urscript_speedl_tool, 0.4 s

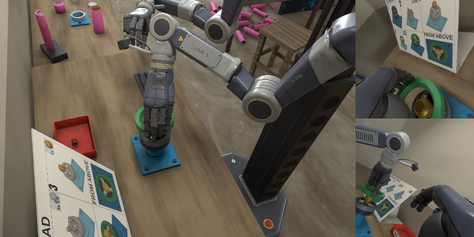R -91 554 804, -5 65 -75, -23 -74 -63, 54, tips 15 12 125, 24 81 125, 6 82 125, -10 40 66, -22 39 59. L -31 594 523, 0 100 0, 8 0 100, 96, tips 15 12 123, 22 -106 124, 4 -106 125, -13 -102 122, -27 -96 106. Base. Camera 761, 5 75 66, 100 -6 0

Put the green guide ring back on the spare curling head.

speedl(in_tool([0.000, 0.000, 0.000, 0.00, 0.00, 0.00]), a=5) # right
rq_move(110) # right
set_thumb([0.000, 0.000, 0.000]) # right
set_index([0.000, 0.000, 0.000]) # right
set_middle([0.000, 0.000, 0.000]) # right
set_ring([0.000, 0.000, 0.000]) # right
set_little([0.000, 0.000, 0.000]) # right
speedl(in_tool([-0.001, 0.001, 0.064, 0.00, 0.00, -0.72]), a=5) # left
rq_move(21) # left
set_thumb([-0.003, 0.000, 0.000]) # left
set_index([0.000, 0.000, 0.000]) # left
set_middle([0.000, 0.000, 0.000]) # left
set_ring([0.002, 0.003, 0.000]) # left
set_little([0.000, 0.000, 0.000]) # left
set_base([0.000, 0.000, 0.000])
